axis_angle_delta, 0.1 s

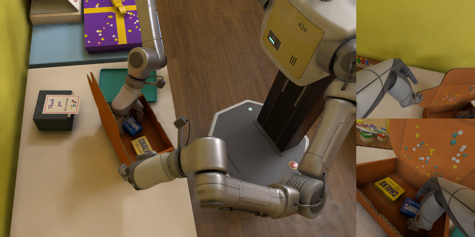R 675 -50 27, -5 20 -98, 97 25 0, 39, tips 12 12 134, 16 88 136, 7 47 80, -11 44 71. L 757 175 226, 9 -64 -76, -99 -14 0, 16, tips 15 -28 134, 16 -73 135, 7 -47 80, -10 -43 71. Base. Camera 870 545 1016, -30 -46 -84, -88 47 5

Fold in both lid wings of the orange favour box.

right position: -0.3 -0.7 4.0; rotation: 0.67 -0.26 -0.70 2.1; gripper: 3.3; thumb: 0.1 0.5 0.0; index: 0.0 -0.6 -0.1; middle: 0.0 0.0 0.0; ring: 0.0 0.0 0.0
left position: 0.0 0.0 0.0; thumb: 0.0 0.0 0.0; index: 0.0 0.0 0.0; middle: -0.1 0.0 0.0; ring: 0.0 0.0 0.0
base: 0.0 0.0 0.0
